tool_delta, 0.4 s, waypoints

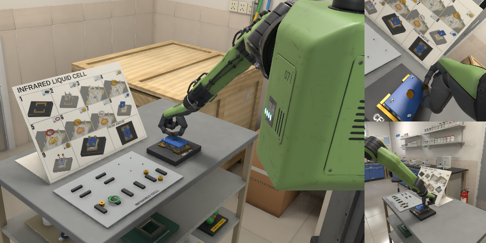R 6 613 1183, 0 100 0, -89 0 46, 2, tips 14 34 107, 21 58 108, 7 44 75, -10 40 66. Base. Camera 658, 3 42 91, 100 -7 0

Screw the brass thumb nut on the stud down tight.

R500500500500500500503t505498500i497503500m500500500r500500500 B500500500
